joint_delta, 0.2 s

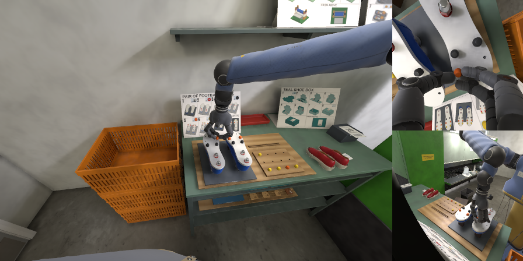R joints 113 9 -109 103 -70 18 95, 686 117 138, 0 0 -100, 3 100 0, 5, tips 0 -16 159, 15 16 161, -15 6 158. Torso joints 661. Base. Camera 137 29 638, 72 29 -64, 37 -93 0

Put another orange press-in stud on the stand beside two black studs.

R497499499500501497501495t500504497i500493497m500500500
